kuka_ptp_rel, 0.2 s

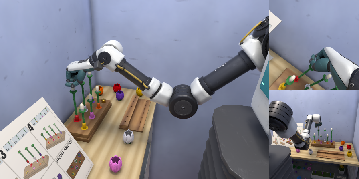R joints 38 -1 86 4 -69 -5, 668 -207 210, 31 3 -95, 95 10 31, 0, tips 35 66 101, 20 42 63, 5 40 64, -10 38 59, -22 37 55. Torso joints 418. Base. Camera 292 452 597, 16 -86 -48, -98 -20 3

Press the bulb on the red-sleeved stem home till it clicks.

PTP_REL {A1 -0.87, A2 -0.01, A3 -0.58, A4 0.04, A5 1.44, A6 -0.12}
